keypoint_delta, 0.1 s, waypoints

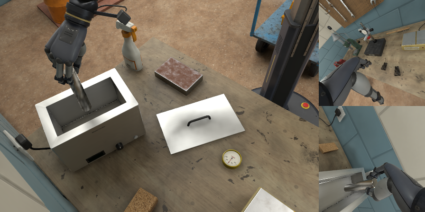R -278 516 482, -33 94 -2, -31 -13 -94, 22, tips 16 27 124, 24 64 125, 7 64 125, -10 43 56, -22 42 51. L 559 489 354, 0 100 0, -5 0 100, 96, tips 15 12 123, 21 -106 124, 4 -106 125, -13 -107 122, -28 -104 102. Camera 827, -8 81 58, 100 9 0

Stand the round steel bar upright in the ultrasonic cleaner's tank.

R500542502494497485502501514t501532487i497485494m499484493r500499501l501500500 L503499501499501500499501500
